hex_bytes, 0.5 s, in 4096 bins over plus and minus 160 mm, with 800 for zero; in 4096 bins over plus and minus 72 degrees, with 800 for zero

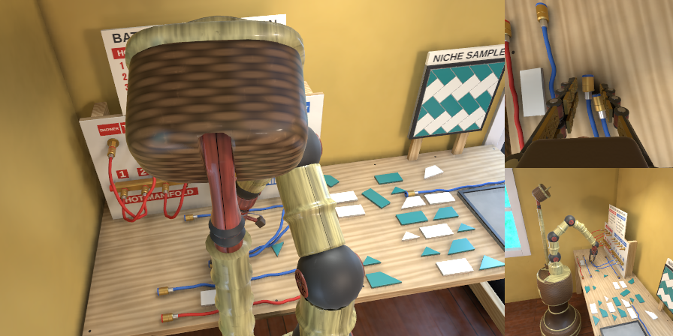R -136 1007 831, -37 92 -12, -5 11 99, 38. Base. Camera 1057, -2 62 78, 100 3 0

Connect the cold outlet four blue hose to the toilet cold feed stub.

8037F19178047FB801B66800800800
